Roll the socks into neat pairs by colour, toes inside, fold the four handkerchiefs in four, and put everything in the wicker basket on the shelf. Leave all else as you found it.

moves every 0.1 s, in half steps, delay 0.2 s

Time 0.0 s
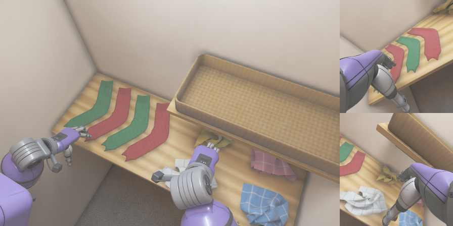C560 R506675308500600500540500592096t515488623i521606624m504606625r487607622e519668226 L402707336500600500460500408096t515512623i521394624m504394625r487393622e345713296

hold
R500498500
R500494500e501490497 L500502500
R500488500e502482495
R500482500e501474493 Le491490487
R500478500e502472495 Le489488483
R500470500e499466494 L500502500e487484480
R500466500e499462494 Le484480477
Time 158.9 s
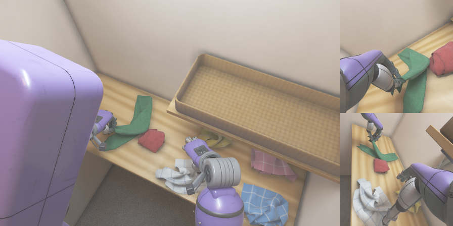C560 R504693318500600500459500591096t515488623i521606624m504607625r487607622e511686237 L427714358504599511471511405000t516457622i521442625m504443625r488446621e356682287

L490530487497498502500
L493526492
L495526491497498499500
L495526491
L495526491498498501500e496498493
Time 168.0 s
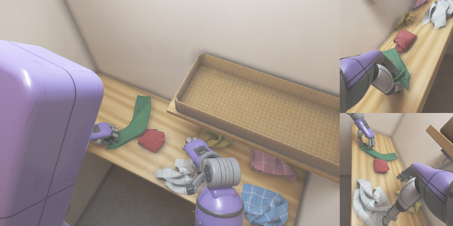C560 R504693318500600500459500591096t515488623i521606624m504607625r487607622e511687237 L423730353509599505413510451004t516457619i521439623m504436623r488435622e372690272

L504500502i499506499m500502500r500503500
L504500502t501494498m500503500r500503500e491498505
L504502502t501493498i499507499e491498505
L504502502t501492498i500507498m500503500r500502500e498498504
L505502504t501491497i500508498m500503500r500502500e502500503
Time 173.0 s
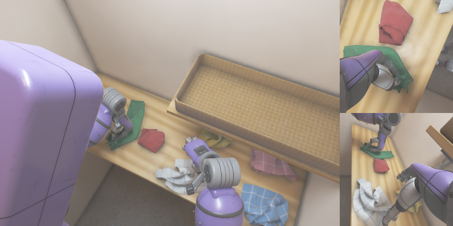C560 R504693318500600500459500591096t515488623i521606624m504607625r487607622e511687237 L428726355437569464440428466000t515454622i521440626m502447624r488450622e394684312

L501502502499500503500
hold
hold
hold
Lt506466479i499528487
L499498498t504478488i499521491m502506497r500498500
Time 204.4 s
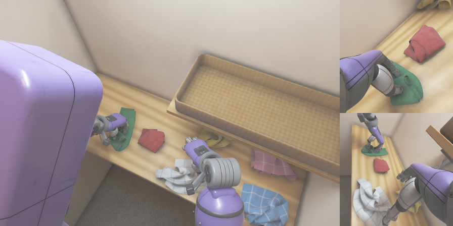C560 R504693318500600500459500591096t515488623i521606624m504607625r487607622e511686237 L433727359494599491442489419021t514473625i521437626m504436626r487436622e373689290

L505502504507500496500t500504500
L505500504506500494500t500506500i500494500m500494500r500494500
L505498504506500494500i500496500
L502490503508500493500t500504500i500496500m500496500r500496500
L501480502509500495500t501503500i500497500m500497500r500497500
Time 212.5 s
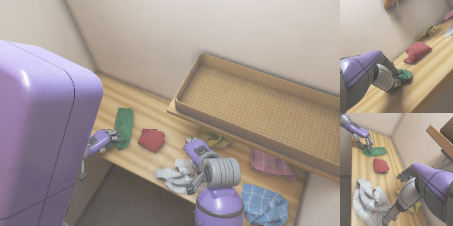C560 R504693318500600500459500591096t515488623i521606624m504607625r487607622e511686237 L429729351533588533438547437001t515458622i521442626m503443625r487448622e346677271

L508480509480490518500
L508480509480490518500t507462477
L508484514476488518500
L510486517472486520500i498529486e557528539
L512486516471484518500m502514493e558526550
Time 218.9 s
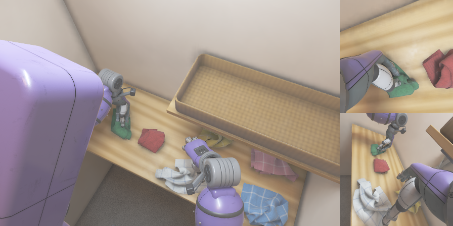C560 R504693318500600500459500591096t515488623i521606624m504607625r487607622e511687237 L434726370493572431492430429000t514458623i521443626m506443625r487450622e397677322

L499498498524498498500t501503501i499502499m498501500r500494500
L501498497527500499500t501506501i499500499m499500500r500493500
L502498499527500499500t501505501
L500498500526500497500t501505500i500498499m501499499r500497500
L499500498528500496500m501498500r500498500
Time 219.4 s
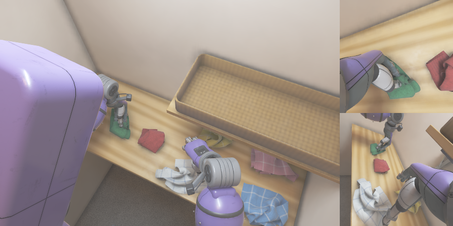C560 R504693318500600500459500591096t515488623i521606624m504607625r487607622e511687237 L434726371495584446492445417005t515463624i521443625m503443626r487443622e392682314

L499502498530500497500t501504500i500497500m500497500r500497500
L499502498533500497500
L499502498533500497500t500503501i500498501m500498500r500497500
L501504497533500497500
L501504497530500497500t500504500i500496500m500497500r500497500
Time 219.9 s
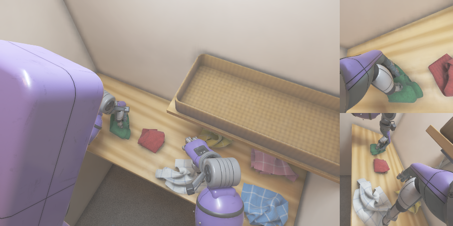C560 R504693318500600500459500591096t515488623i521606624m504607625r487607622e511687237 L433726371497595470491470405014t515469624i521440625m504440625r487439622e385687304

L500502500521500497500t500504500m500497500
L499502503512500498500t500502500i500498500m500498500
L501502506508500498500t501505500i500496500m500496500r500496500
L501502506507500501500i500497500
L500502504507500501500t501506499i500495500m500495500r501495500
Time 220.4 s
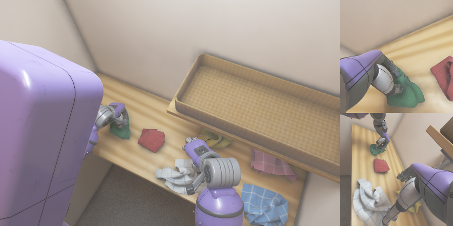C560 R504693318500600500459500591096t515488623i521606624m504607625r487607622e511687237 L434727372499599488490488401021t515473625i521436625m504436625r487436622e381688298

L500502504506500499500t501503499i500498500m500498500r501498500
L501502506506500499500t501505499i500495500m500495500r500495500
L501500506509500500500
L500492504511500499500t501505500i500496500m500495500r500495500
L499480503511500499500t501504500i500496500m500496500r500496500
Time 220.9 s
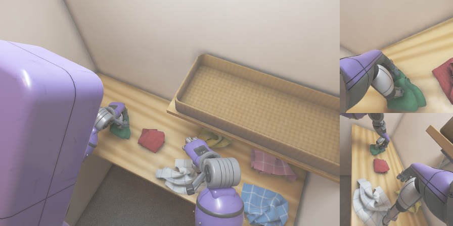C560 R504693318500600500459500591096t515488623i521606624m504607625r487607622e511687237 L434727374500600495490495401035t515480624i521430625m504430625r488430622e381689297

L499474503512500498500
L500474500513500499500i500497500m500497500r500498500
L498472485515502498500t500499501
L497474470517506497500i500498500m500498500r500498500
L495476459520510498500
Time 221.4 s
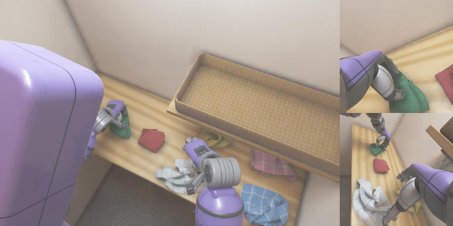C560 R504693318500600500459500591096t515488623i521606624m504607625r487607622e511687237 L434722375501600504490504401044t516485623i521425625m504425625r487425622e379689295

L496474456520510498500t499500500i500498500m500498500r500498500
L496474456519510496500e457494456
L495476459519510496500
L497486474
L499494489
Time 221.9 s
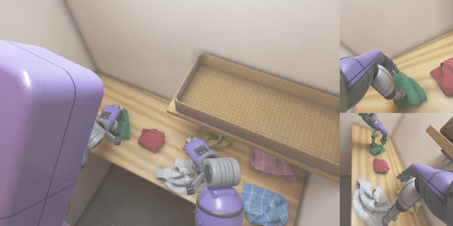C560 R504693318500600500459500591096t515488623i521606624m504607625r487607622e511686237 L433714365505597522482523404046t515484624i521423625m504422626r487422622e368688282

L500498500500500500500
hold
hold
hold
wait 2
L497512499508504498500
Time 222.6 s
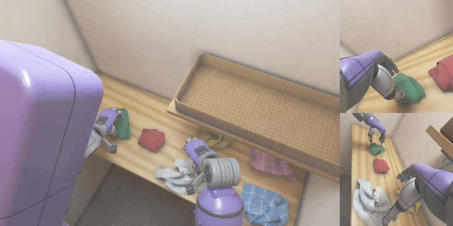C560 R504693318500600500459500591096t515488623i521606624m504607625r487607622e511686237 L433713363506597525481526405047t515484624i521422625m504422626r487422622e367688281

L495520496514506497500m500501500
L492526491516508496500
L495524491518508495500
L493524492519508496500
L496524493518508495500
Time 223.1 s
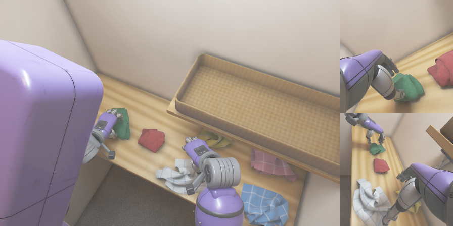C560 R504693318500600500459500591096t515488623i521606624m504607625r487607622e511686237 L432717362509594533477535409046t515484624i521422625m504423626r487422622e364687276

L497526495514506497500
L498526497508504498500
L498524497506504499500
L498526497505504497500
L499526498505502497500
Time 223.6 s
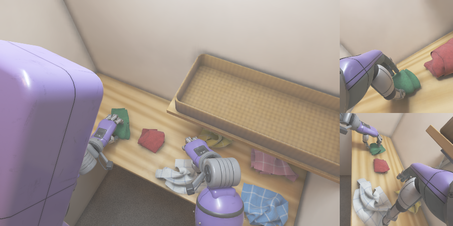C560 R504693318500600500459500591096t515488623i521606624m504607625r487607622e511686237 L431723361514589544473547416046t515484624i521422625m504423626r487422622e363686268

L499522498506502499500t500497500i500503500m500502500r500502500
L499516498504502500500t501493500i500504500r500506500
L500510500t501485498i499509499m500505499r500506500
L500508504t503471491i499518496m500510497r500506500
Lt504462484i499524493m500515496r500505500
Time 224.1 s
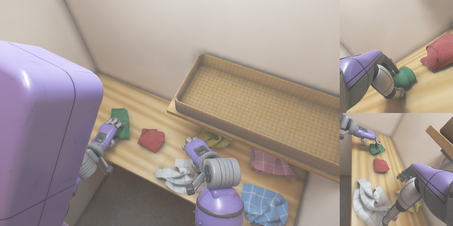C560 R504693318500600500459500591096t515488623i521606624m504607625r487607622e511686237 L431728361516587547472550418035t515476624i521427625m504425625r487427622e365687264

L502502503t503472488r500506500
L501502502t501487496i500512497m500508499r500507500
L501502502t500494499i500509498m500504500r500506500
L499502503t500500501i500506499m500503500r500505500
Lt499504502i500505499m501502500r500504500
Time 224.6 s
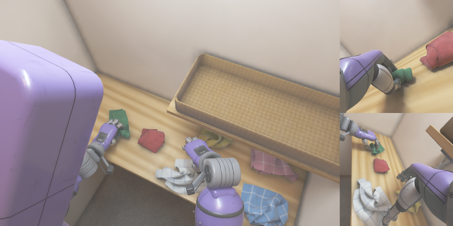C560 R504693318500600500459500591096t515488623i521606624m504607625r487607622e511686237 L431728361516586548472550418006t517457619i521436624m504436623r487435622e366687265

L501504502t499505502i500503500r500503500
L502504503t500497500i500506499m500503500
Lt501487496i500510498m500505499r500502499
L500502504t503474488i499517494m500509497
Lt504469483i499521491m501511496r500503500
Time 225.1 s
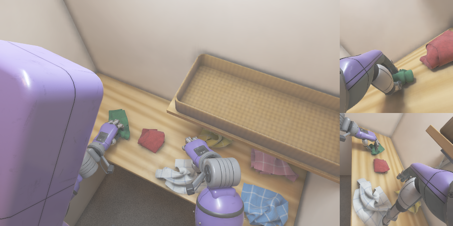C560 R504693318500600500459500591096t515488623i521606624m504607625r487607622e511686237 L431729362516587548472550418009t516463622i521438624m504438624r487439622e366687265

L502504503t504467481i499523490m501512495
hold
L502504503t504467481i497524490m500512496r500503500
Lt503466480m500513495
Lr500503499
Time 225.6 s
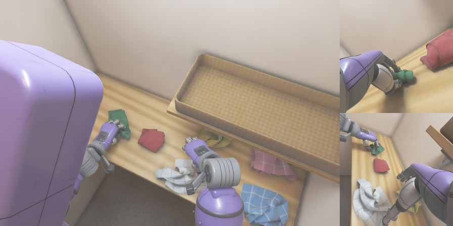C560 R504693318500600500459500591096t515488623i521606624m504607625r487607622e511686237 L432729363516586548472550418004t517459622i527441624m505440624r487442622e366687266

L499506503t505466480i498526489m500514495r500503499
hold
Li500526488m501514494
Lt506464479i499527488m502514494r500503500
hold
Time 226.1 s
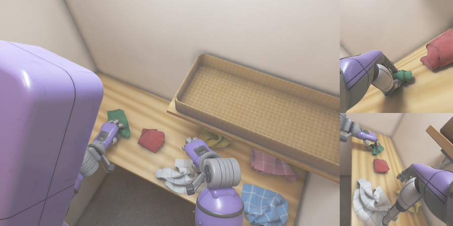C560 R504693318500600500459500591096t515488623i521606624m504607625r487607622e511686237 L432729363516586548472551418003t515459622i521440625m504441625r487445622e367688266

hold
Lt506464478i499528487m501515493
Lr501503499
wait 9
L500506500
hold
L500498504489496501500e485498527
L500490509480494505500
L500486512474492508500t506463478
L499484510474492508500
L500482509474492508500
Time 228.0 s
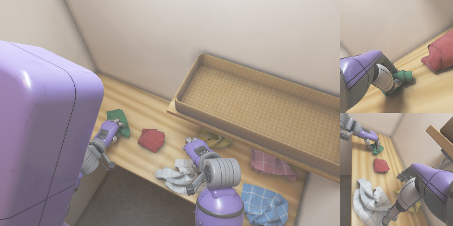C560 R504693318500600500459500591096t515488623i521606624m504607625r487607622e511687237 L432728364513590541474543414003t516459622i521440626m505442625r487446622e364687273

L500480509474492508500
L501484513470492508500
L498486517467490507500
L500486521464490506500
L499488519466490505500t506462477
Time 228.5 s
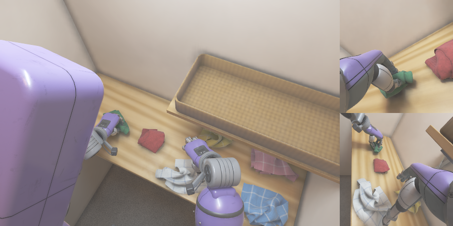C560 R504693318500600500459500591096t515488623i521606624m504607625r487607622e511687237 L431724366505598519478519404003t516459623i520440626m505442625r488447622e366687286

L499488519466490505500
L497488520464490506500e534490564
L500488521466492505500
L498488522466490505500
L498496522468490504500
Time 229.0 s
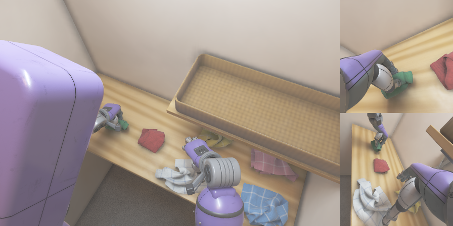C560 R504693318500600500459500591096t515488623i521606624m504607625r487607622e511687237 L431721369500600491486492401003t516459623i520440625m505442625r488447622e373687298

L498500522470490503500
L497506523470490501500
L497506523470490501500i499527487
L497506523470490501500
L498506524470490501500
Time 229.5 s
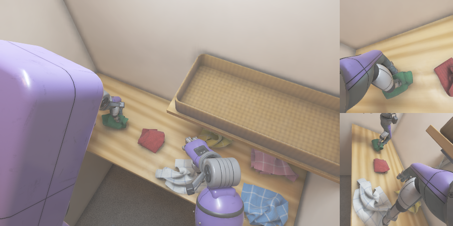C560 R504693318500600500459500591096t515488623i521606624m504607625r487607622e511686237 L430720374499593464494464407003t516460623i520441625m505442625r488447622e382683312

L498506524470490501500m500515493
L497508523471492502500
L496510521478492501500
L495512516484492500500i498527487r500502500
L495514516487494498500
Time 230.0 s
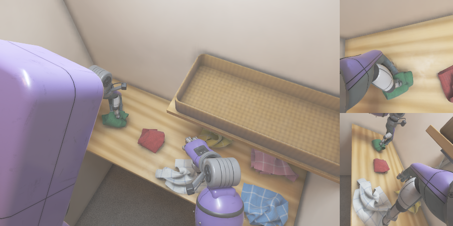C560 R504693318500600500459500591096t515488623i521606624m504607625r487607622e511686237 L430721379503579439503439421003t516460623i521442625m503443625r488448622e392675325

L495514516488494500500
L496514518488494500500t506460476
L497514515488494500500
L496508509491496500500
L498504504
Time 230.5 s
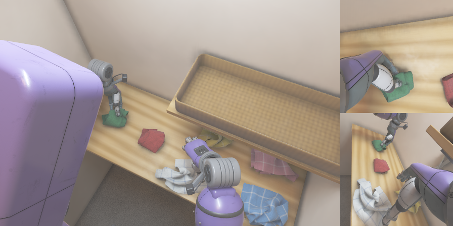C560 R504693318500600500459500591096t515488623i521606624m504607625r487607622e511686237 L429725383507571430506430429003t515460623i521442625m503444625r488449622e397669331

hold
hold
L496496500503492501500
L488494500505484502500
L482494501507480501500
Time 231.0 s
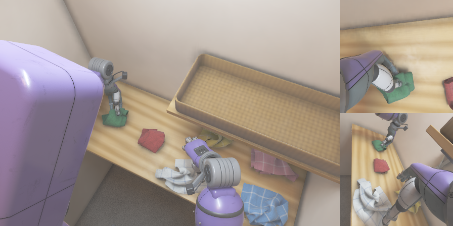C560 R504693318500600500459500591096t515488623i521606624m504607625r487607622e511686237 L429725384508569428508428431003t515460623i521442625m503443625r488449622e397668332

L482494501507480501500
L484492500505480502500
L486492499505480502500
L483498498503480501500
L480504497500480500500
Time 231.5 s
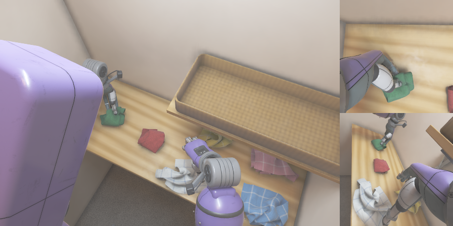C560 R504693318500600500459500591096t515488623i521606624m504607625r487607622e511686237 L425724384518573435519432429003t515460623i521442625m503443625r488449622e393672328

L480504497500480500500
L482506496498480501500
L482504496498480501500
L482504496498482501500
L487504498500488500500
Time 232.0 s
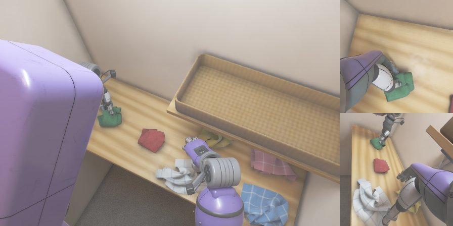C560 R504693318500600500459500591096t515488623i521606624m504607625r487607622e511686237 L421724384529574440532433433003t515460623i521442625m503443625r488449622e390675325

hold
hold
hold
hold
hold
L502500499507502505500t506462478i498525488m502514494
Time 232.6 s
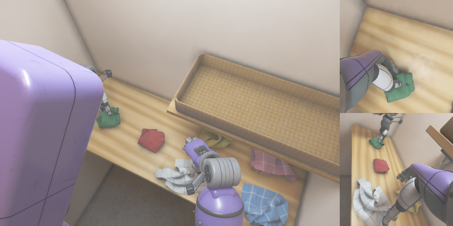C560 R504693318500600500459500591096t515488623i521606624m504607625r487607622e511686237 L419725383534574442537433436003t515460623i521442625m503443625r487449622e388676324

L502500499517506509500t505466482i499523490m502512495
L501500497520508512500t504473488i498518493m501510496r500499500
L499500498520506512500t501490497i499509497m499504498r500496500
L499500498519506510500t500502500i502502499m499500499r500494499
L501502497519506510500t500504500i502501499m500499499r500494499
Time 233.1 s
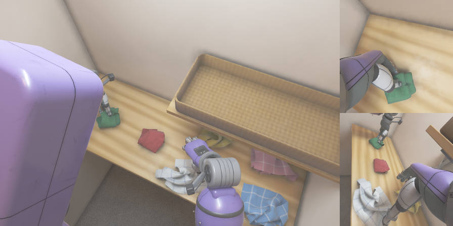C560 R504693318500600500459500591096t515488623i521606624m504607625r487607622e511686237 L419725383527582450539443428004t515461624i519441626m504443626r487448622e387678321

L502502499523504512500t500504500i500500499m501499499r500495500
L501502497528500514500t500504500i500499499m501498499r500496500
L501502497529500516500i500499500
L501502497528500514500t501503500i500498500m500497499r500497500
L502502499528500514500m500498500r500498500
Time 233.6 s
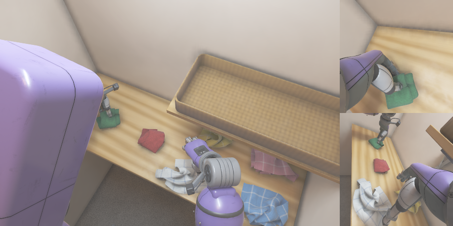C560 R504693318500600500459500591096t515488623i521606624m504607625r487607622e511686237 L418726384516593468542464416012t515467624i521440625m504440625r487440621e384682314

L502502499528500514500t501504500i500496500m500497500r500496500
L500502500519500510500m500498501
L499502503512500505500t500505500i500496500m500496500r500496500
L498500505508500502500t500505500i500497500m500497500r500497500
L497500506506500503500t501505500i500497500m500496500r500497500
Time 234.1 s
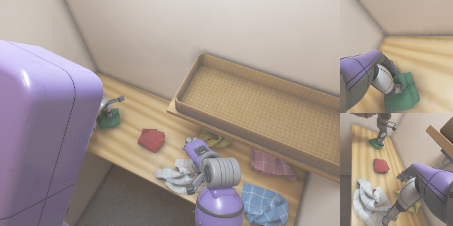C560 R504693318500600500459500591096t515488623i521606624m504607625r487607622e511686237 L418726384506599489544487411021t515472624i521436625m504436625r487435621e381685307

L496502505506500503500t501505500i500496500m500496500r500496500
L498502504506500503500t501505500i500496500m500496500r500496500
L498502504506500503500t501506500i500495500m500496500r500495500
L498498505506500503500t501505500m500496500r500496500
L498490504507500505500t501504500i500497500r500497500
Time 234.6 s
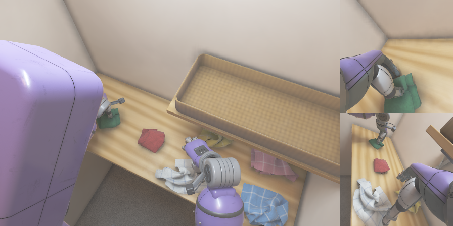C560 R504693318500600500459500591096t515488623i521606624m504607625r487607622e511686237 L417726386503600495544494410035t515480624i521430625m504430625r487429621e380685306

L499480503510500506500t500504500i500497500m500497500r500497500
L499474503512500505500
L498474501512500505500t500503500i500496500m500496500r500496500
L503474494506506503500i500494500m500494500r500494500e484498500
L508474486504512502500t500500501i500496500m500496500r500496500
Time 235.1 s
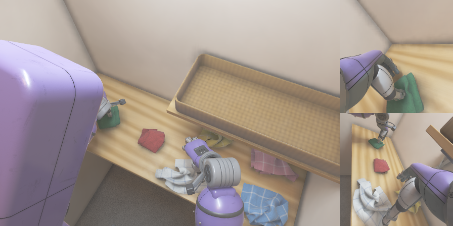C560 R504693318500600500459500591096t515488623i521606624m504607625r487607622e511686237 L417722387499600504544504410045t515485624i521425625m504425625r487424621e380685305

L510474481503518501500t500505500i500492500m500492500r500492500
L511476478503518501500t500501500i500497500m500498500r500498500
L511476478503518501500t500507500i500493500m500493500r500493500
L512476480501516502500t500502500i499499500m500499500r500499500
L512476480501516502500t500507500i499494500m500493500r500493500
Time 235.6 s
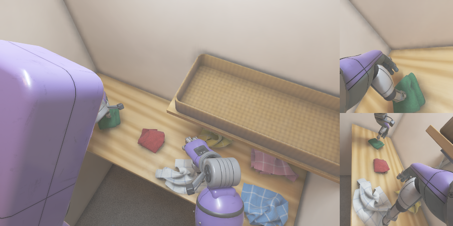C560 R504693318500600500459500591096t515488623i521606624m504607625r487607622e511687237 L419716383498600507533507406056t515488624i522418625m504418625r487417622e375685304

L510478481501516502500t500510500i500490500m500490500r500490500
L507484487502510499500t500511500i500489500m500489500r500489500
hold
hold
hold
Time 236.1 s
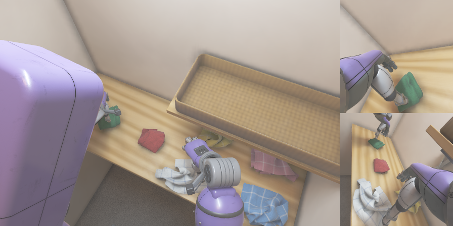C560 R504693318500600500459500591096t515488623i521606624m504607625r487607622e511687237 L421710379499600509522509403081t515501624i521405625m504405625r487404622e371685303

L525500495493508499500t500497500i500502500m500502500r500502500
L550498488488514500500t500492501i500505501r500505500
L565496484486518499500t500498500i500503500r500502500
L564496482483518498500t500496500i500505500m500505500r500505500
L562496483483518498500t500497499m500505500r500504500
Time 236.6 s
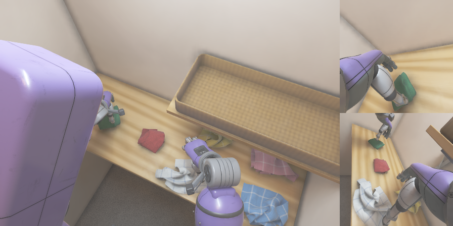C560 R504693318500600500459500591096t515488623i521606624m504607625r487607622e511687237 L429710377499600502514502401075t515498625i521408626m504406625r487407622e376685305

L562496483483516498500i500504500m500505500r500505500
L565496484483516498500t500496500i500504500m500505500r500504500e542492525
L565498484486516499500t500489500i500507500r500505500
L559504483484516500500t501474498i500514499m500508499
L557510479482516501500t500497500i500503500m500504500r500504500
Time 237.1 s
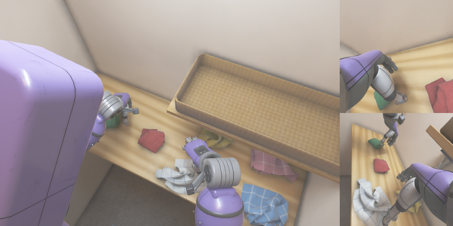C560 R504693318500600500459500591096t515488623i521606624m504607625r487607622e511686237 L445709372500599488499488401063t515492624i521414625m504413625r487413622e387683311

L553510479483516503500t500496500i500504500m500504500
L553512479485514502500t499510501i500497501r500503500
L554512478484514500500i500499500e535488521
L554512478482514501500t500503500i501500500m500502500r500503500e528482530
L551512480483514503500i500501500e526476534
